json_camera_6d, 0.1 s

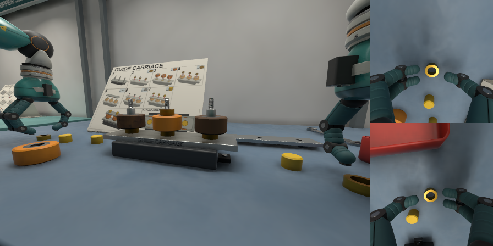R 214 58 153, -1 100 9, -26 8 -96, 43, tips 0 -32 131, 12 27 132, -12 29 133. L -408 25 380, -1 99 10, 26 -9 96, 43, tips 0 32 131, 12 -28 133, -12 -29 133. Base. Camera 102, 0 -99 -14
{"right": {"position": [0.214, 0.058, 0.153], "rotation": [0.965, 0.035, -0.261, -0.263, 0.083, -0.961], "gripper": 0.043, "thumb": [0.000, -0.032, 0.131], "index": [0.012, 0.027, 0.132], "middle": [-0.012, 0.029, 0.133]}, "left": {"position": [-0.408, 0.025, 0.380], "rotation": [-0.965, -0.040, 0.258, 0.260, -0.093, 0.961], "gripper": 0.043, "thumb": [0.000, 0.032, 0.131], "index": [0.012, -0.028, 0.133], "middle": [-0.012, -0.029, 0.133]}, "base": [0.000, 0.000, 0.000]}

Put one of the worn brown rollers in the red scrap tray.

{"right": {"position": [0.209, 0.018, 0.151], "rotation": [0.965, 0.034, -0.261, -0.263, 0.082, -0.961], "gripper": 0.079, "thumb": [0.000, -0.050, 0.145], "index": [0.012, 0.048, 0.146], "middle": [-0.012, 0.048, 0.146]}, "left": {"position": [-0.395, 0.004, 0.358], "rotation": [-0.965, -0.035, 0.258, 0.261, -0.108, 0.959], "gripper": 0.075, "thumb": [0.000, 0.049, 0.145], "index": [0.012, -0.044, 0.146], "middle": [-0.012, -0.044, 0.146]}, "base": [0.000, 0.000, 0.000]}
